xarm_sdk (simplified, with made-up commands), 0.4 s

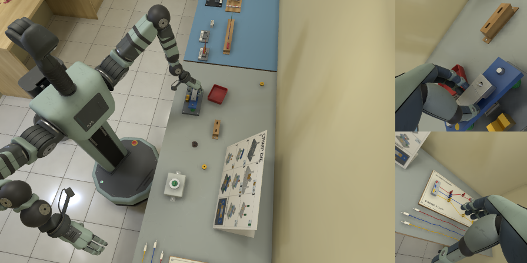R 479 -342 386, 0 0 -100, 100 0 0, 81, tips 13 -10 103, 18 89 104, 3 90 105, -11 90 102. L 324 466 89, -1 0 -100, -91 -41 1, 27, tips 14 -17 105, 20 -57 106, 5 -57 105, -8 -37 47. Base. Camera 800 -204 1241, -26 37 -89, 83 55 -1
right.set_servo_cartesian([478.7, -342.4, 386.4, -179.9, 0.1, 90.0])
right.set_gripper_position(850)
right.move_thumb(12.5, -10.3, 103.3)
right.move_index(17.8, 89.0, 104.3)
right.move_middle(3.3, 89.6, 105.3)
right.move_ring(-10.5, 89.9, 102.2)
left.set_servo_cartesian([323.7, 465.7, 88.7, 179.2, 0.3, -65.5])
left.set_gripper_position(285)
left.move_thumb(13.8, -17.5, 104.5)
left.move_index(20.1, -57.1, 105.8)
left.move_middle(5.1, -57.1, 105.2)
left.move_ring(-8.5, -36.6, 46.6)
base.move(0.0, 0.0, 0.0)

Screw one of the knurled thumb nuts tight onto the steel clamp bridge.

right.set_servo_cartesian([478.6, -342.2, 386.7, -179.9, 0.0, 90.0])
left.set_servo_cartesian([335.2, 452.4, 112.1, 179.2, 0.3, -64.1])
left.set_gripper_position(514)
left.move_thumb(12.7, -8.3, 104.6)
left.move_index(20.1, -69.3, 105.9)
left.move_middle(5.1, -69.4, 105.2)
left.move_ring(-8.5, -35.6, 50.5)
base.move(0.1, 0.3, 0.0)
